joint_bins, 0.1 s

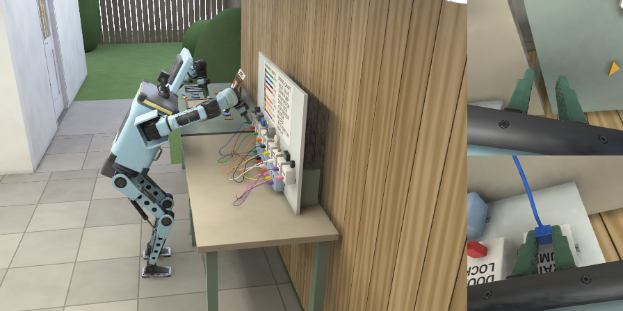R joints 139 7 -100 75 -97 76 -112, 643 4 178, 51 0 -86, -1 100 0, 19. L joints 129 71 -61 118 -73 112 -151, 403 353 255, 18 -8 -98, 38 93 0, 30. Torso joints 379. Base. Camera 184 -2694 1160, 12 91 -41, 99 -13 0

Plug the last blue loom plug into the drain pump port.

128 128 128 128 128 128 128 0 128 128 128 128 128 128 128 69 128 128 128 128
